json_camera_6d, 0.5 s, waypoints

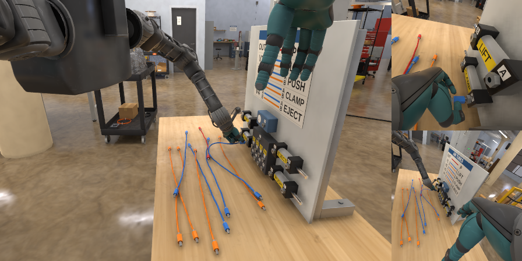R 123 -83 362, -15 87 47, 60 -31 74, 96, tips 15 -12 123, 21 106 124, 4 106 125, -13 107 122. L 231 61 1204, 68 70 19, 24 4 -97, 10, tips 17 -30 106, 17 -65 107, 6 -43 74, -10 -40 68. Base. Camera 575, 0 -92 -38
{"right": {"position": [0.123, -0.083, 0.362], "rotation": [-0.790, -0.391, 0.472, 0.595, -0.306, 0.743], "gripper": 0.096, "thumb": [0.015, -0.012, 0.123], "index": [0.021, 0.106, 0.124], "middle": [0.004, 0.106, 0.125], "ring": [-0.013, 0.107, 0.122]}, "left": {"position": [0.231, 0.061, 1.204], "rotation": [0.689, -0.711, 0.140, 0.236, 0.038, -0.971], "gripper": 0.010, "thumb": [0.017, -0.030, 0.106], "index": [0.017, -0.065, 0.107], "middle": [0.006, -0.043, 0.074], "ring": [-0.010, -0.040, 0.068]}, "base": [0.000, 0.000, 0.000]}

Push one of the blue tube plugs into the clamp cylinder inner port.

{"right": {"position": [0.123, -0.083, 0.362], "rotation": [-0.790, -0.391, 0.472, 0.595, -0.306, 0.743], "gripper": 0.096, "thumb": [0.015, -0.012, 0.123], "index": [0.021, 0.106, 0.124], "middle": [0.004, 0.106, 0.125], "ring": [-0.013, 0.107, 0.122]}, "left": {"position": [0.231, 0.061, 1.204], "rotation": [0.689, -0.711, 0.139, 0.236, 0.038, -0.971], "gripper": 0.009, "thumb": [0.018, -0.029, 0.106], "index": [0.018, -0.064, 0.108], "middle": [0.006, -0.043, 0.074], "ring": [-0.010, -0.040, 0.067]}, "base": [0.000, 0.000, 0.000]}
